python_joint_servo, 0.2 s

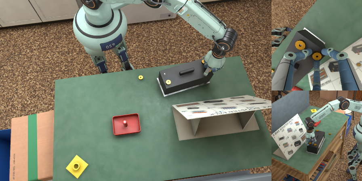R joints -30 56 57 -2 64 37, 573 333 119, 0 0 -100, 99 -11 0, 31, tips 0 -24 147, 20 12 147, -20 12 146. Torso joints 321. Base. Camera 850 -241 1097, -35 18 -92, 51 86 -3
arm.servo_j([-0.523, 0.972, 0.992, -0.035, 1.118, 0.644])
arm.gripper.move(0.031)
arm.move_thumb(0.000, -0.024, 0.147)
arm.move_index(0.020, 0.012, 0.147)
arm.move_middle(-0.020, 0.012, 0.146)
torso.move(0.321)
base.move(0.000, 0.000, 0.000)

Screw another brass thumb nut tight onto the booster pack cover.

arm.servo_j([-0.523, 0.973, 0.990, -0.036, 1.121, 0.137])
arm.move_thumb(0.000, -0.023, 0.147)
arm.move_index(0.020, 0.012, 0.146)
